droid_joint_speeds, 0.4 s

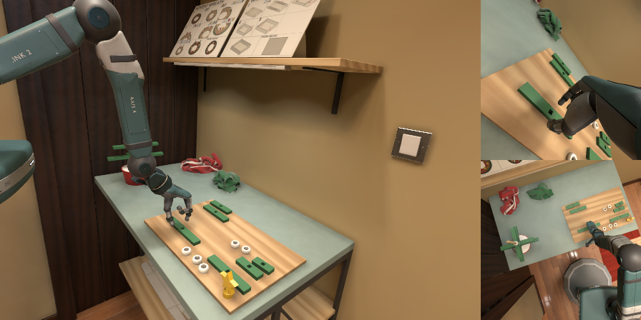R joints -12 49 124 -30 -12, 524 108 59, 5 -12 -99, 93 37 0, 22, tips 15 21 124, 15 73 125, 6 44 74. Torso joints 756. Base. Camera 413 -659 520, 35 88 -30, 93 -35 8

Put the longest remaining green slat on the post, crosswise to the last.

[0.01, 0.21, -0.14, -0.07, 0.01, 0.77, 0.000, 0.000, 0.000, 0.000, 0.000, 0.000, 0.000, 0.000, 0.000, 0.000, 0.000, 0.000, 0.000]
